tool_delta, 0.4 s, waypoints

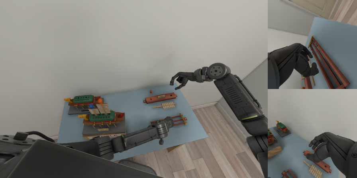R 220 463 381, -45 87 -21, -42 0 91, 22, tips 13 22 104, 20 57 106, 5 57 105, -8 33 56, -18 33 50. L 208 726 272, -11 87 48, -98 0 -22, 9, tips 15 -24 91, 15 -55 92, 5 -36 62, -8 -34 55, -18 -33 50. Base. Head 15 52. Camera 789, 0 79 61, 100 0 0

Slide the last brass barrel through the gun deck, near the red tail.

R504502500500500500499t500500500i500501500m500500500r500500500l500500500 L498504499500500500501t500501500i500500501m500500500r500499499l500500500 B511480500
